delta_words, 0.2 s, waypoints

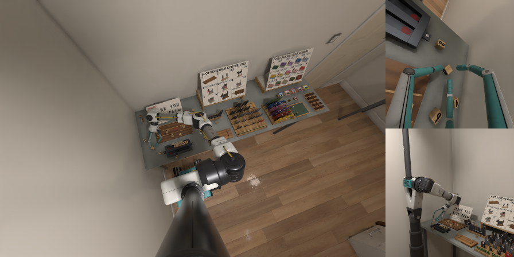R -349 1104 269, -20 70 -69, -93 -36 -10, 40, tips 0 -26 199, 23 14 200, -22 13 199. Base. Camera 1144, 0 93 36, 100 0 0

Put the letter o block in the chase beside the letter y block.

R right 1 down 8 near 6 cw 2t500499500i499501500m501500500 B500500500
